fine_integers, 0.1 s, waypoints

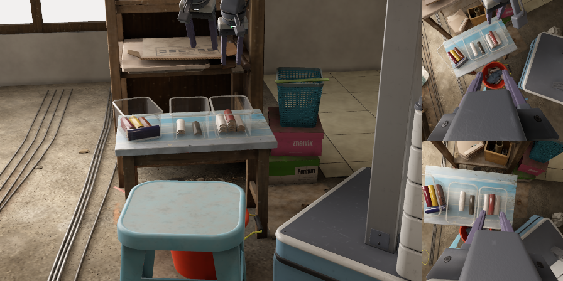R 661 28 578, 24 -24 -94, -71 -71 1, 32. L 582 246 680, 22 -43 -88, -91 -41 -3, 46. Camera -423 1443 1044, 59 -72 -38, -78 -63 -1
66079,2827,57757,27432,-11305,4769,3214,58217,24563,67974,23626,-15425,6309,4570

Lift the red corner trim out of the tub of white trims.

66077,2841,53757,27447,-11300,4775,3214,58211,24576,63974,23638,-15263,6451,4570
